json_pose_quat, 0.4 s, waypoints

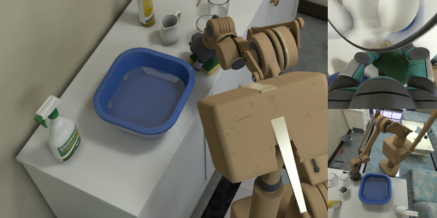R 748 67 31, 37 21 -91, -80 -42 -42, 50, tips 0 -18 121, 38 22 120, -38 22 120. Camera -374 420 1509, 54 -10 -84, -29 -95 -8
{"arm": {"position": [0.748, 0.067, 0.031], "rotation": [0.188, -0.837, 0.502, -0.108], "gripper": 0.050, "thumb": [0.000, -0.018, 0.121], "index": [0.038, 0.022, 0.120], "middle": [-0.038, 0.022, 0.120]}}

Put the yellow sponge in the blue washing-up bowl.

{"arm": {"position": [0.754, 0.101, 0.032], "rotation": [0.198, -0.887, 0.407, -0.091], "gripper": 0.035, "thumb": [0.000, -0.015, 0.120], "index": [0.037, 0.021, 0.119], "middle": [-0.036, 0.021, 0.119]}}
